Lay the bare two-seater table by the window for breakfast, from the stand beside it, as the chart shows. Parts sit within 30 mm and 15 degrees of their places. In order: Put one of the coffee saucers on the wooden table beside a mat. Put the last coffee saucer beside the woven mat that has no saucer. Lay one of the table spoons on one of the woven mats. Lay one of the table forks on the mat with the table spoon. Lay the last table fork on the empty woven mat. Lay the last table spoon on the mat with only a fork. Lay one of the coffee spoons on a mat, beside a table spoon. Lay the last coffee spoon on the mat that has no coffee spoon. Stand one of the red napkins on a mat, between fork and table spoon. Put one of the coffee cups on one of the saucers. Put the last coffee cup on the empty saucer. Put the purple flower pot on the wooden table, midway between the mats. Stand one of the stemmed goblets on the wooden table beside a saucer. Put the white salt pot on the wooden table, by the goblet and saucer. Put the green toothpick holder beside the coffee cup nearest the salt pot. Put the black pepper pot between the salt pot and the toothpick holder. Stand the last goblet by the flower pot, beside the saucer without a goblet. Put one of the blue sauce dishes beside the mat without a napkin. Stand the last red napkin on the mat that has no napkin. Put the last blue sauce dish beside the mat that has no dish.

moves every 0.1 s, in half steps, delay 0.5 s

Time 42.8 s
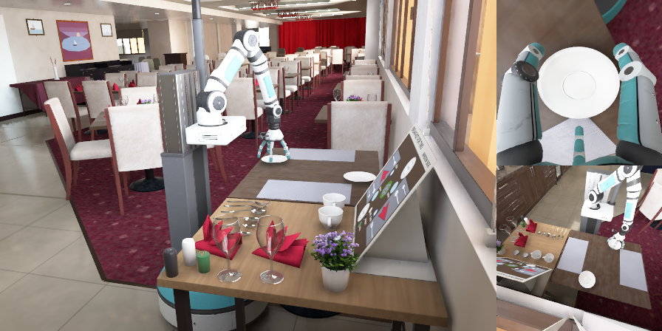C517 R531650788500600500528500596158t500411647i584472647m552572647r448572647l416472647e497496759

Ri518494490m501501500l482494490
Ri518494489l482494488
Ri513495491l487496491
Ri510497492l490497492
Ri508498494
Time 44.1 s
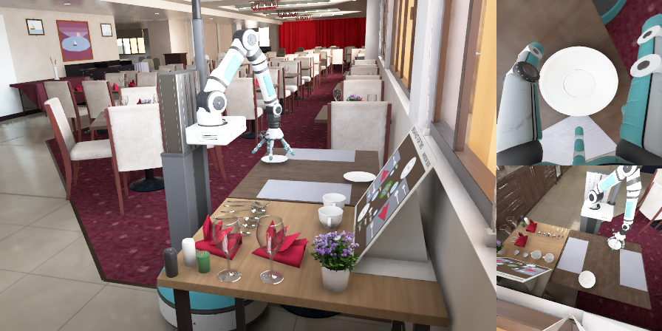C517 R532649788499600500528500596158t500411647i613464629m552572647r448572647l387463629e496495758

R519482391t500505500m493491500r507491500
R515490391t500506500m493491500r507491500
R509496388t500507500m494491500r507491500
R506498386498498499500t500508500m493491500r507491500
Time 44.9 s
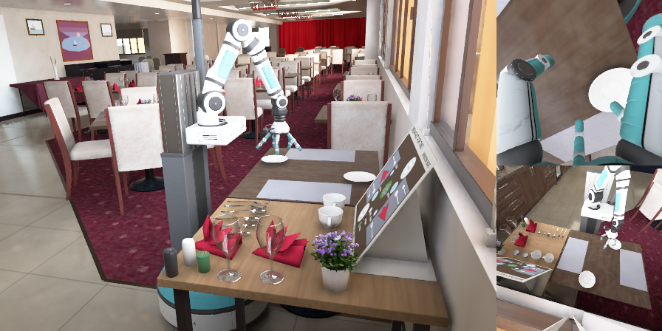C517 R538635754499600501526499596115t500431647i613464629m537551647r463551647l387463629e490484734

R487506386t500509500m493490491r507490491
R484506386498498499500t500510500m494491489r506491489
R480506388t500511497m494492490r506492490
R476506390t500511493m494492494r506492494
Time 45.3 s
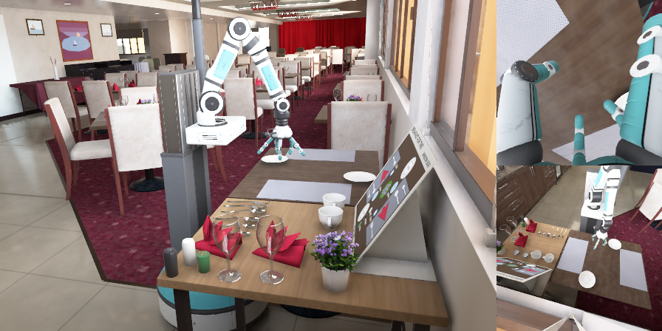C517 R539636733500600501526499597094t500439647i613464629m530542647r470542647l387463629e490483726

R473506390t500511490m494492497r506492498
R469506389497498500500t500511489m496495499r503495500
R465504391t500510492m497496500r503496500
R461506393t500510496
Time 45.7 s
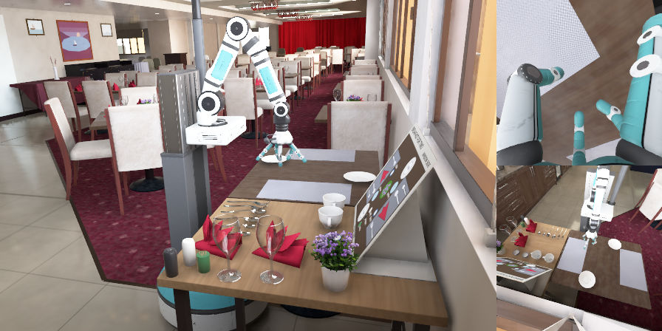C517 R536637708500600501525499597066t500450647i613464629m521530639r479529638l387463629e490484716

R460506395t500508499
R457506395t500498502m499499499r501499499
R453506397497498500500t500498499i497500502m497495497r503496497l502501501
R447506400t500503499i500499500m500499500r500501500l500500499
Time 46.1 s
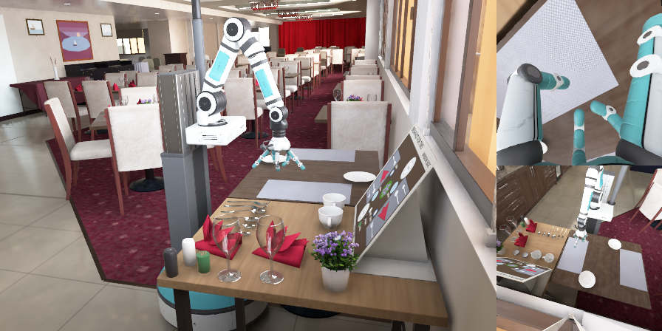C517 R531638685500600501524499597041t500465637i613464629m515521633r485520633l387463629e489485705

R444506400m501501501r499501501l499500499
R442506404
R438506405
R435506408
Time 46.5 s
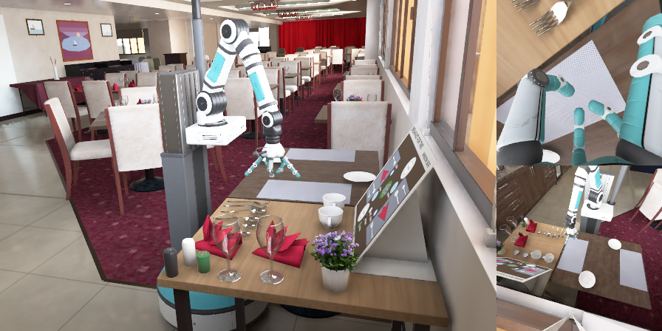C517 R521640659500600501524499597033t500473634i613464629m513519632r487518632l387463629e485488690

R436506414499498502500
R438506421
R447506439
R460502457
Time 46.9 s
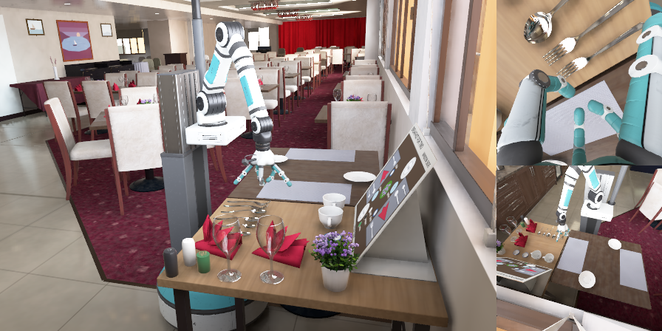C517 R510641641501600501523499597030t500477632i613463629m513518633r487518633l387463629e481490682

R478500479
hold
hold
hold
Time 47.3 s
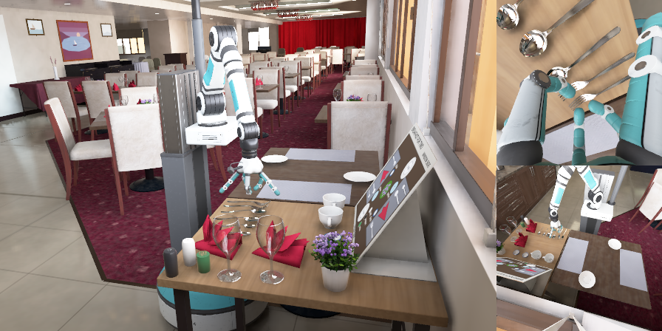C517 R495643620500600501522499598030t500477632i613463629m514519633r487518633l387463629e474495671

hold
hold
hold
R500498503
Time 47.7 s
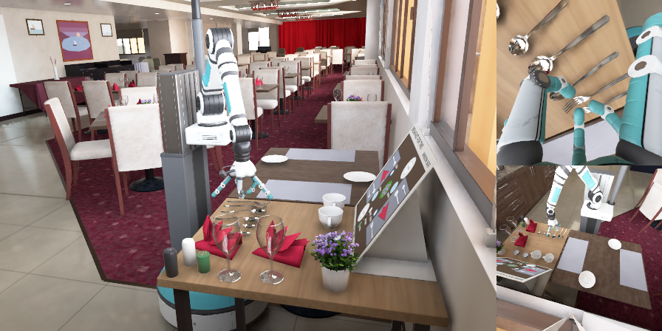C517 R491643616500600501522499598030t500477632i613463629m514519633r487518633l387463629e472496669

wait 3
R500520503
R501542506498500499500
R501556506
R499558504
R499550502
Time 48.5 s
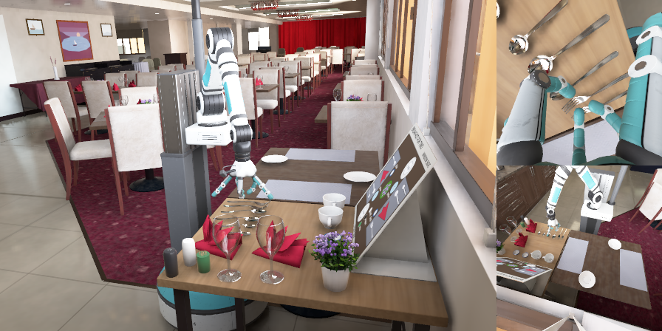C517 R491643616500600500522500598030t500477632i613463629m514519633r487518633l387463629e473496669

R499534502
R499516502
R500504503
hold
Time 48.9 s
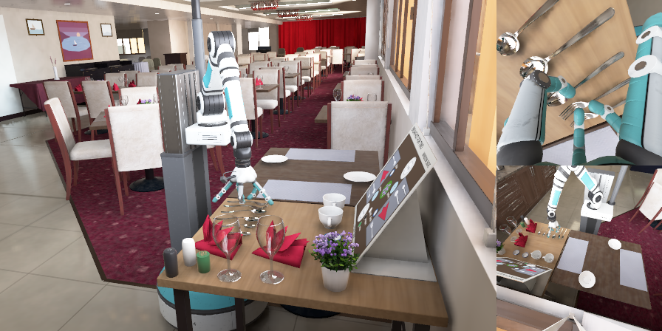C517 R491651617500600500522500598030t500477632i613463629m514519633r487518633l387463629e474500665

hold
hold
Rt500503500m498497500r502497500
Rt500504500m497496500r503496500
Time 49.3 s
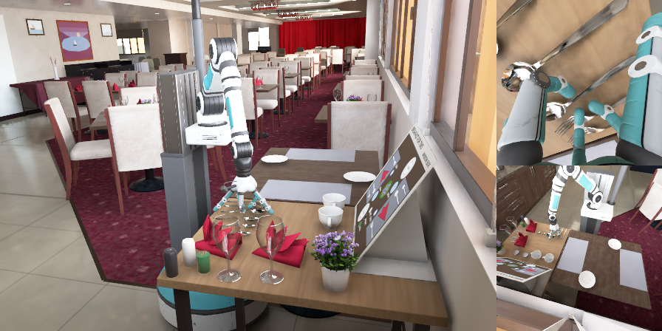C517 R491659617500600500522500598030t500477632i613463629m514519633r487518633l387463629e476505660

Rt500504501m497496500r503496500
Rt500504501m497496500r503496500
Rt500505500m497496500r503496500
Rt500505500m497496500r503496500
Rt500505500m497496500r503496500
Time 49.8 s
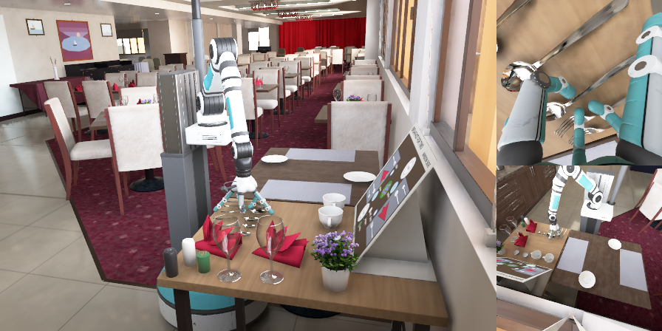C517 R492659617500600500522500598026t500479632i613463629m512517633r488517633l387463629e476505660

Rt500505500m497495500r503496500
Rt500505500m497495500r503495500
Rt500506499m496495499r504495499
Rt500503499m495495500r504495500
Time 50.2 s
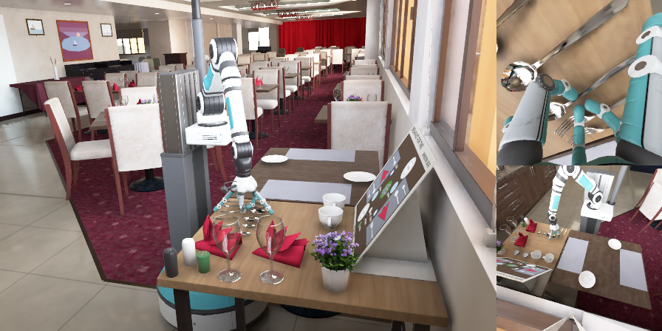C517 R492659617500600500522500598016t500484633i613463629m510513633r491513633l387463629e476505660

Rm498498497r502498497l501500501
R499500502t500503496i497501503m497497495r503497495l505502504
Ri494502506r503497495l506502505
Rt500503497i493503507m497497496l506502505
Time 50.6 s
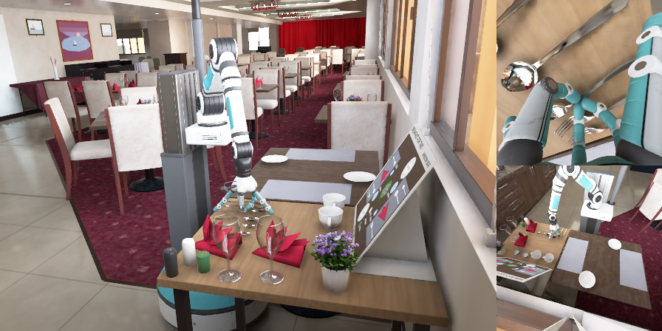C517 R492659617500600500522500598005t500490633i613463629m507508634r493508634l387463629e476505660

Rt500503499i493503506l506502505
Ri495502504l506502505
Ri497501503l506502504
Rm497497497l506502504
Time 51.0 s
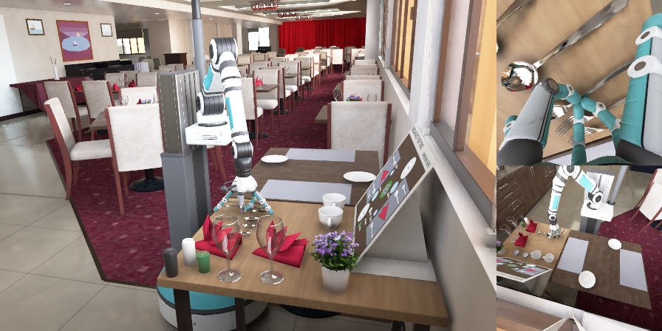C517 R492659617500600500522500598004t500491632i612463630m507508634r494508633l390464631e476505660

R499488502l507502504
R499472502i499500500l506502504
R499458502t500503498i497501502l505502503
R499452502i496501502
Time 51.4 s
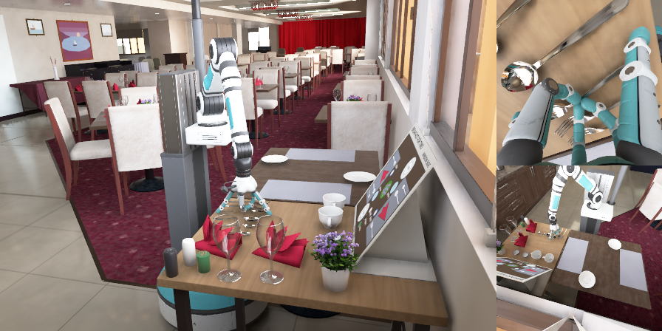C517 R492659617501600500522500598003t500491632i602467639m507508634r494508633l398467638e476505660

R500460500i496501503
R499480502l501500501
R499494502i497501502
Ri500500499
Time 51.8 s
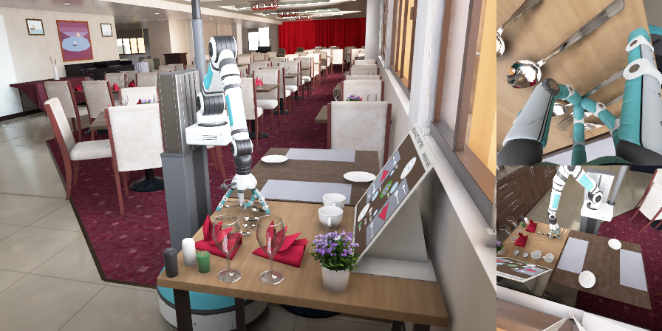C517 R492656617500600500522500598003t500492632i601467639m507508634r494507633l404469641e476504662

hold
Ri499500500m496496496
Ri497501502
hold
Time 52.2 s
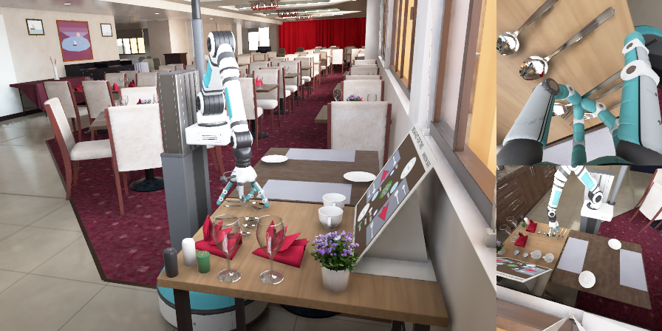C517 R491649617500600500522500598003t500492632i598468641m507508634r494507633l406470643e474499666

hold
R503478505m497497497
R511458512500502500500
R528446526500504500500
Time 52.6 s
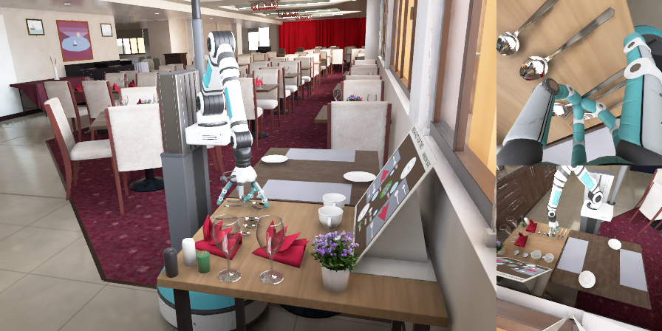C517 R491649617500600500522500598003t500492632i596468641m506508633r494507633l406470643e474499666

R547446541501508498500
R564456555501512498500
R575472566503518500500
R577484573503520500500
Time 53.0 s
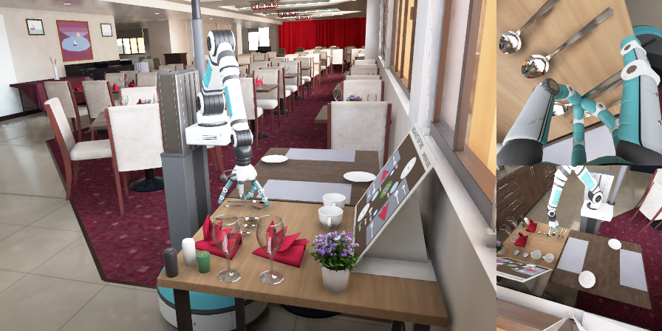C517 R493645618500600500523500597003t500492632i594469643m506507633r494507633l406470643e474496669

R576490575503522500500
R573496578504522498500
R572500579504522498500
R571502581506522499500
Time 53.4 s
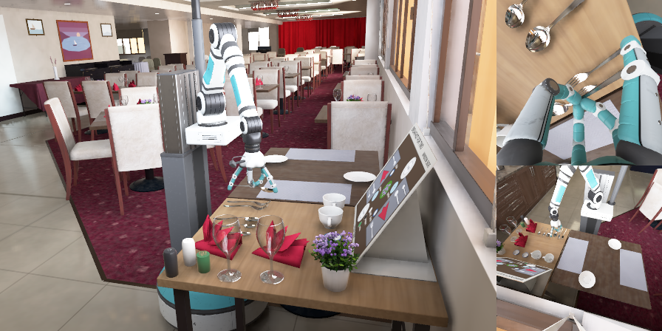C517 R506636629501600500532499595003t500492632i594469643m506507633r494507633l406470643e477490680

R568504584504522501500
R565506584504522501500
R563508587504524501500
R560506588504524501500
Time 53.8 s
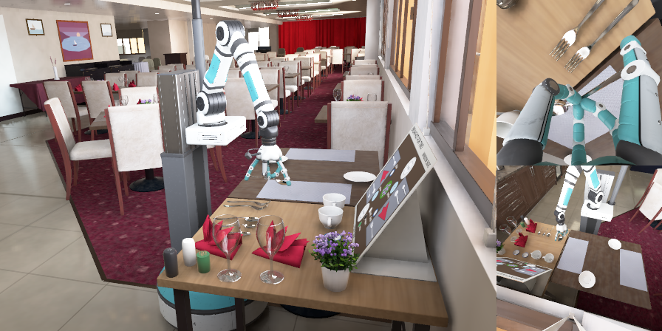C517 R522635646501600502547498588003t500492632i594469643m506507633r494507633l406470643e484488688

R559506589503522503500
R556506590503522503500
R553506593503522503500
R551506593503522503500
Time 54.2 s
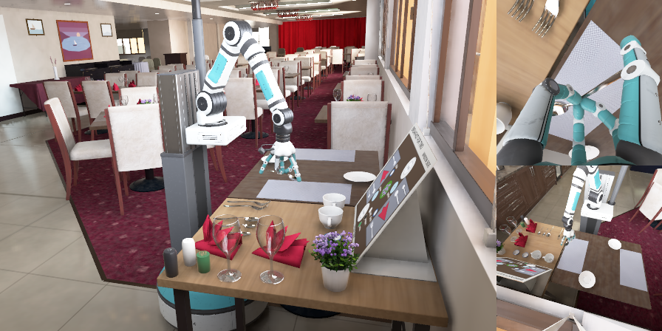C517 R535636662500600504559497580003t500492632i594469643m506507633r494507633l406470643e490489693

R549506595503522503500
R547506595503522503500
R545506596502522504500
R541506598502522504500
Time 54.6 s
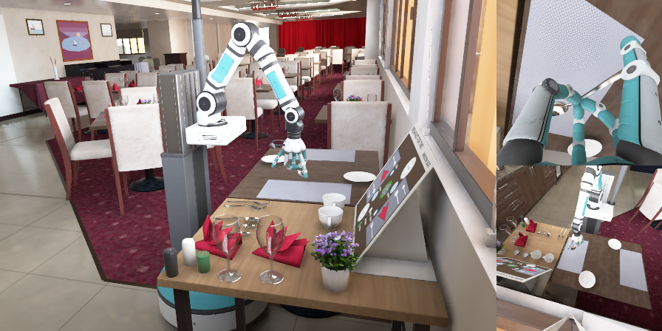C517 R550638684498600506574498567003t500492632i594469643m506507633r494507633l406470643e499491703

R538506598502522504500
R537504600502522504500
R534504600501522506500
R531504601501522506500
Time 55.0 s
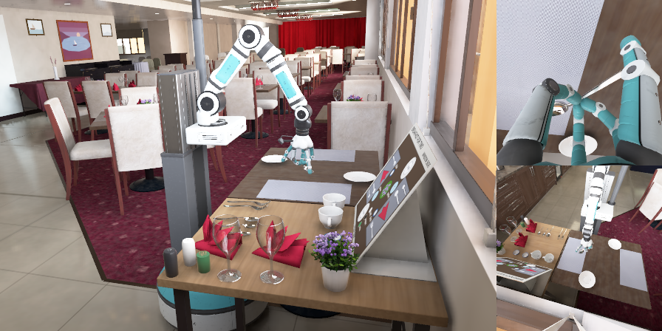C517 R559640702496600507583499556003t500492632i594469643m506507633r494507633l406470643e504492710

R529506601501522506500
R526506601499522504500
R522504603499522504500
R521504605499522504500
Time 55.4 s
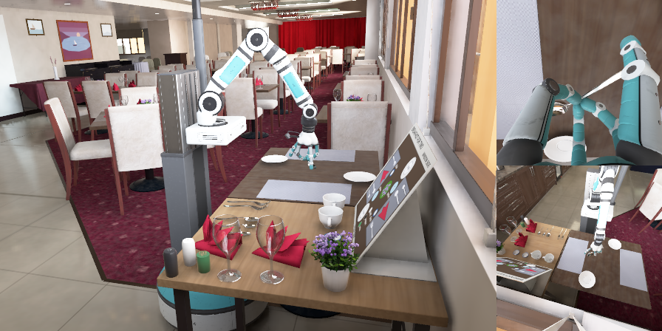C517 R568641725493599508591503541003t500492632i594469643m506507633r494507633l406470643e511496720

R518504605499522504500
R513504604498522506500
R511506604498522506500
R508506604496522505500
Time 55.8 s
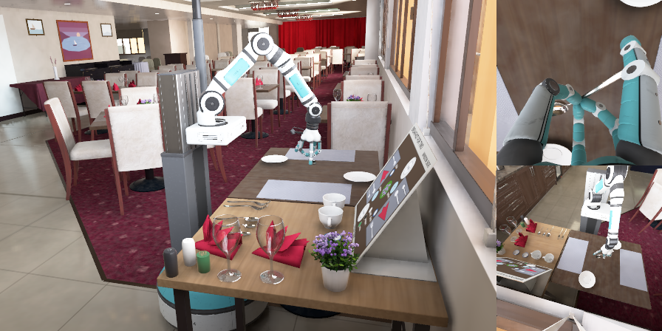C517 R575643750490599508597508523003t500492632i594469643m506507633r494507633l406470643e516502734

R504506606496522505500
R502508608497522503500
R499510605497520503500
R495512604496518505500
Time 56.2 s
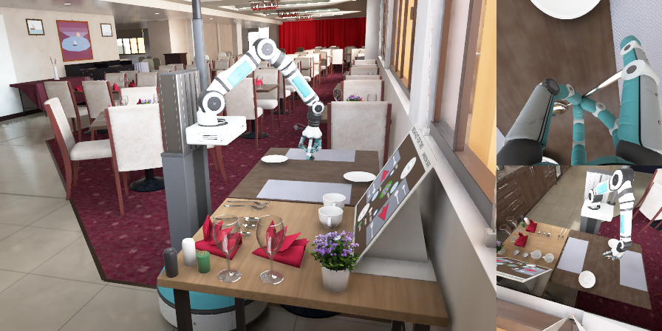C517 R578644773486599507599513506003t500492632i594469643m506507633r494507633l406470643e519509745

R493514603496516505500
R492518595497512503500
R490522582499506502500
R489528564500502500500
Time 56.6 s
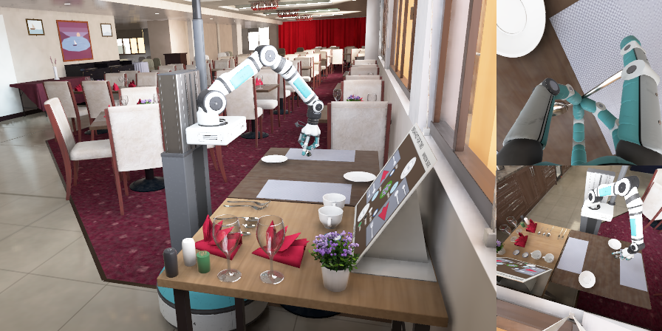C517 R579647797484599506598516490003t500492632i594469643m506507633r494507633l406470643e521517757

R491532542
R496530520
R498526506
R497514500
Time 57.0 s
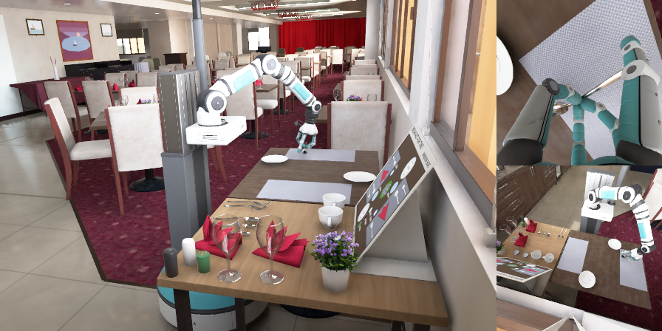C517 R578650816482598505596519481002t500492632i594469643m506507633r494507633l406470643e521526766

R497504497
Rr503498499
Rm497496496
Rt500502498m498497497r502498499
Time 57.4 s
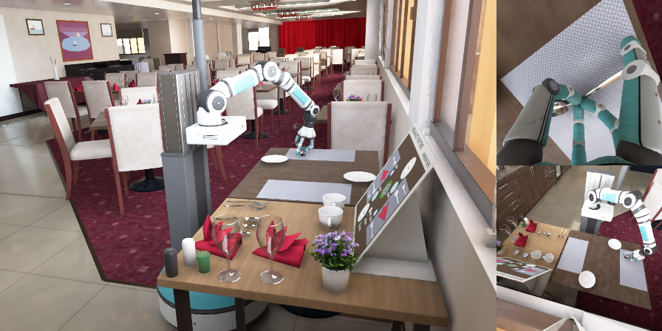C517 R577657824482598505596519480002t500492632i594469643m506507633r494507632l406470643e522535772

Rt500501500m499499499r501499500
Rt500499500m500501500r500501500
hold
Rt500499500m501501500r499501500
Rt500498500m501501500r499501500
Rt500496500m502503500r498503500
Rt500492500i506498496m503505499r497506500l494498496
Rt500491500i512496492m504507499r495508500l488496492
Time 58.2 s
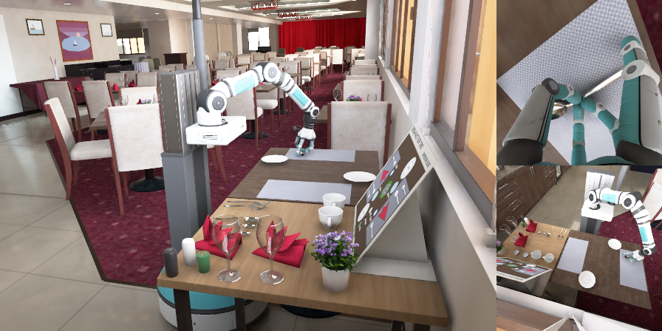C517 R577659824482598505596519480004t500491633i594469643m507508634r493507632l406470643e522536772

Ri513496491r497506500l487496491
Ri512496491l488496491
Ri509497493l491497493
Ri506498495l494498495
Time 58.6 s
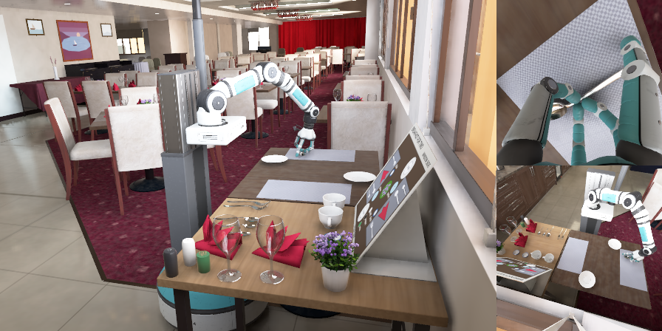C517 R577659824482598505596519480009t500488632i594469643m508510634r492509632l406470643e522536772

hold
Ri501500499
Rl499500499
Ri502499498
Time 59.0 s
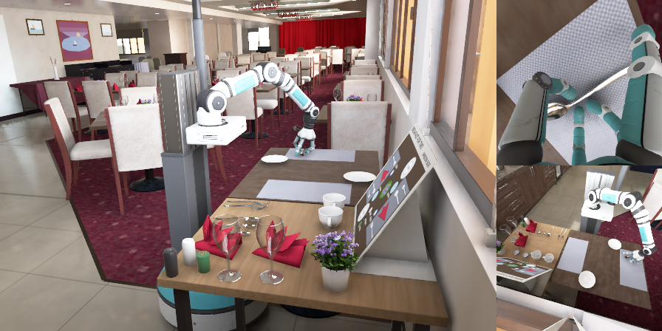C517 R577659824482598505596519480023t500480632i606465635m511516633r489515632l394466635e522536772

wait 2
R497498497i501500499
R495498496
R497496497
hold
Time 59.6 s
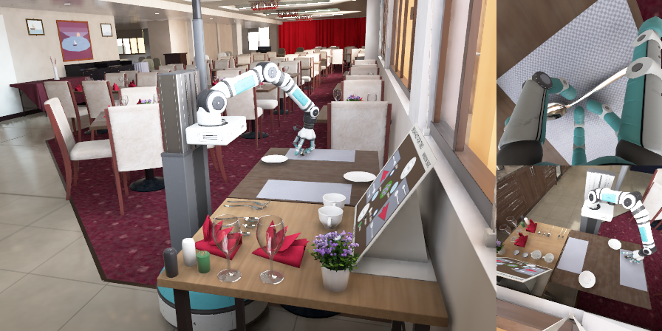C517 R577659824482598505596519480024t500480632i611464631m512516633r488516632l387464630e522536772

Ri502499498
hold
R500488497t500498500m501501499r499502500
R504472493i501500499
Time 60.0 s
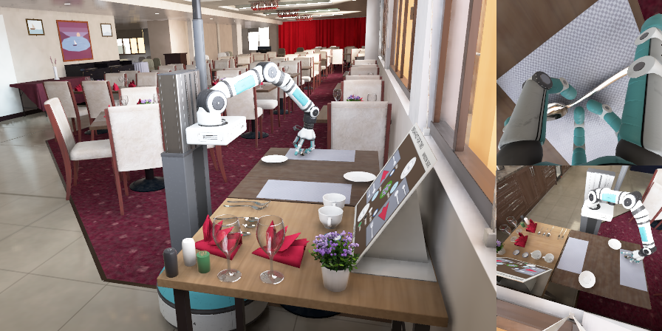C517 R577659823482598505596519480024t500480632i612463630m512516633r488516632l387464629e522536772

R507460475
R511462449
R512468422501498498500
R513474402504492498500
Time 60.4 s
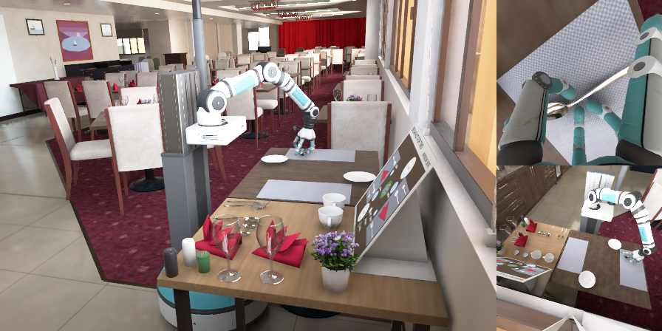C517 R577658823482598505596519480025t500479632i613463629m512516633r488516632l387464629e522535772

R512480391505488497500
R509486388504486495500
R504490387504482495500
R501490388504480495500
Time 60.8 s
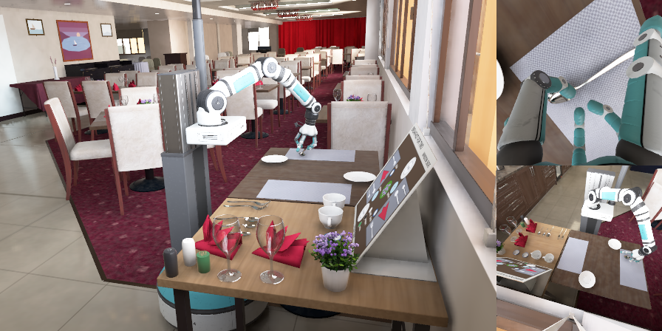C517 R579651813482598505596518481028t500478632i611464631m513517632r488518632l387464629e522527766

R497492387505480494500
R494494387505482494500
R491496387502482494500
R487496389502480494500
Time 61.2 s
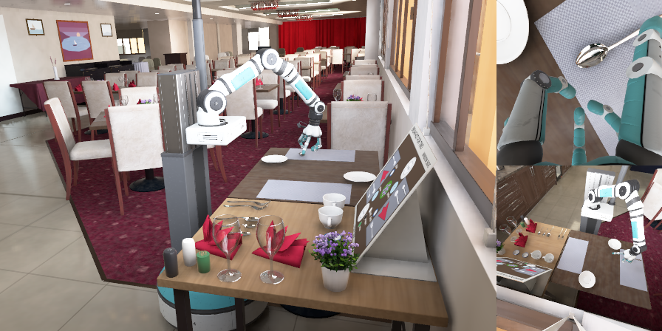C517 R582648793484599507598516490028t500478632i611464631m513517632r487518632l387464629e522519756

R485496389502480494500
R483496388502482494500
R480496388501480496500
R476496390499480494500
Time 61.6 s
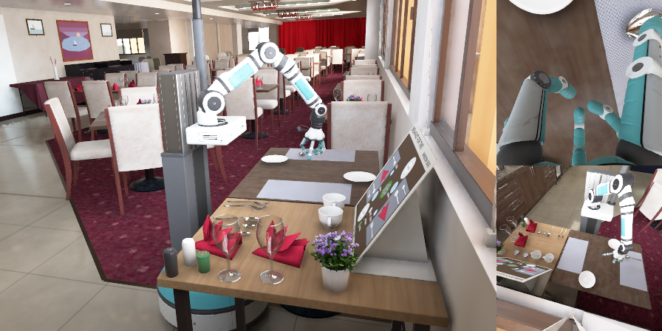C517 R581647765488599510599511507028t500478632i611464631m513517632r487518632l387464629e522510741

R473498390501480493500
R470496391501480493500
R468496391499482494500
R466496393499482494500
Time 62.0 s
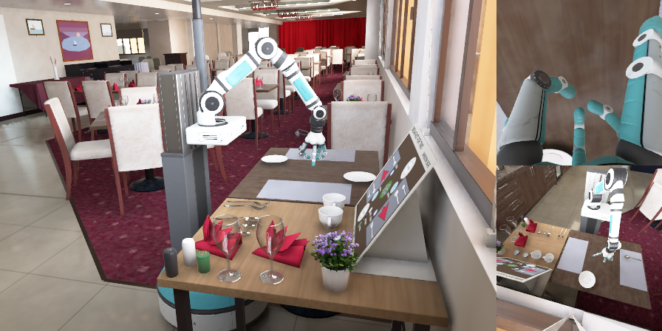C517 R578646741491599510597507522028t500478632i611464631m513517632r487518632l387464629e520505728

R464498393499480494500
R461498393498480496500
R460496395498480496500
R455496396498480496500
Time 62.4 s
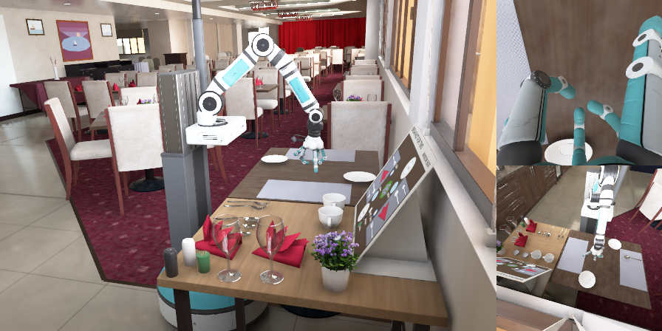C517 R573646720494599510594502535028t500478632i611464631m513517632r487518632l387464629e517502719

R453496397497482495500
R451498398497482495500
R450498400498480496500
R446498402498480496500
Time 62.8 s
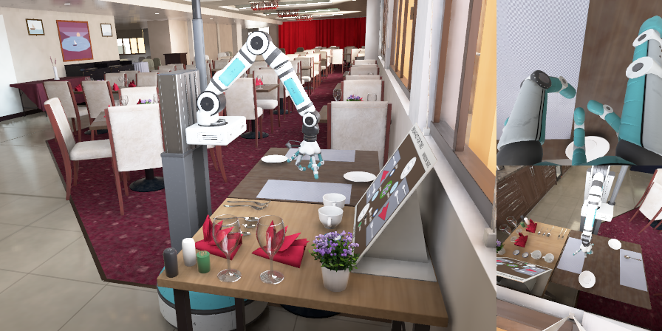C517 R565646697496599510588499548028t500478632i611464631m513517632r487518632l387464629e513500707

R443496402495480496500
R441496405495480496500
R439498407497480497500
R437498407496480499500
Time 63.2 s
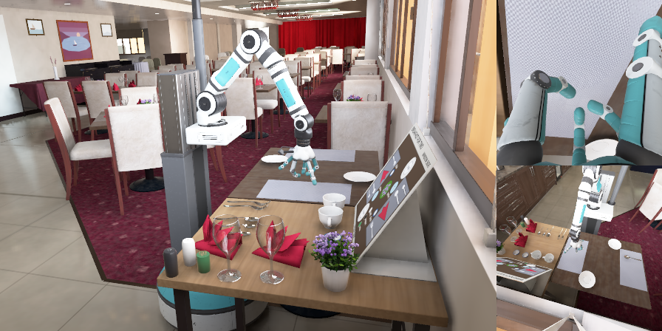C517 R554646672499600509578495562028t500478632i611464631m513517632r487518632l387464629e505498694

R435498408496482499500
R434496410496482499500
R432496413496480499500
R429498413496480499500
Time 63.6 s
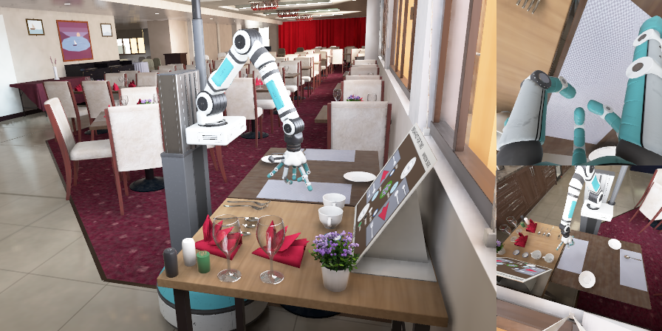C517 R541645650501600507568494574028t500478632i611464631m513517632r487518632l387464629e498498684

R426498416494480501500
R424498420496480502500
R422496421497480500500
R420496421497480500500
